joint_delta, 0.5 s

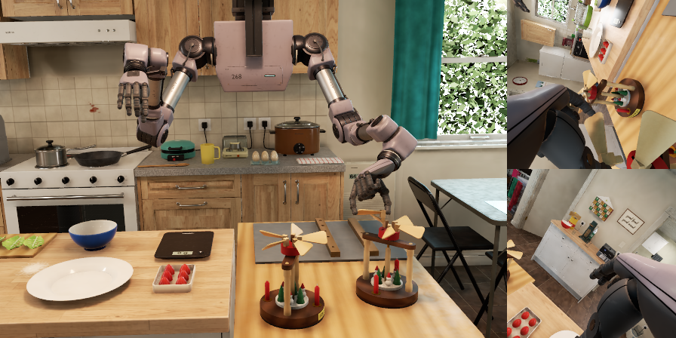R joints 26 24 125 29 -96 8, 549 -320 1351, 25 4 -97, 95 16 26, 96, tips 15 -12 123, 26 105 124, 5 106 125, -16 106 122, -40 102 103. L joints 32 16 69 58 -69 -105, 670 291 1103, 61 -1 -79, -11 99 -10, 48, tips 15 -4 124, 24 -89 126, 5 -44 67, -12 -41 60, -27 -38 54. Torso joints 787. Base. Camera 1889 -34 1485, -98 1 -21, 2 100 -2

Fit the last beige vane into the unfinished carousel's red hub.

R500501500502500501500 L501491473488518477485t501494500i500506500m500500500r500500500l500500501 B500500500
